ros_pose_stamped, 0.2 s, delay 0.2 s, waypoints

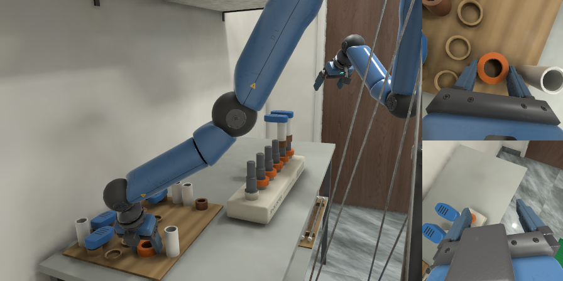R 489 -398 370, 65 -29 -71, -40 -91 0, 94. L 393 493 28, 30 -34 -89, -74 -67 1, 59. Base. Camera -384 794 542, 80 -54 -27, -57 -82 -5
right_pose: {position: {x: 0.4891, y: -0.3976, z: 0.3700}, orientation: {x: 0.904, y: -0.191, z: 0.374, w: 0.079}}
right_gripper: {position: 0.0940}
left_pose: {position: {x: 0.3935, y: 0.4930, z: 0.0277}, orientation: {x: 0.889, y: -0.395, z: 0.212, w: 0.098}}
left_gripper: {position: 0.0590}
base: {forward: 0.0000, left: 0.0000, turn_left: 0.000}

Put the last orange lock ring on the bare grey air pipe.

right_pose: {position: {x: 0.4890, y: -0.3975, z: 0.3699}, orientation: {x: 0.906, y: -0.190, z: 0.370, w: 0.076}}
left_pose: {position: {x: 0.4082, y: 0.4864, z: 0.0792}, orientation: {x: 0.891, y: -0.389, z: 0.214, w: 0.094}}
left_gripper: {position: 0.0503}
base: {forward: 0.0000, left: 0.0005, turn_left: 0.000}
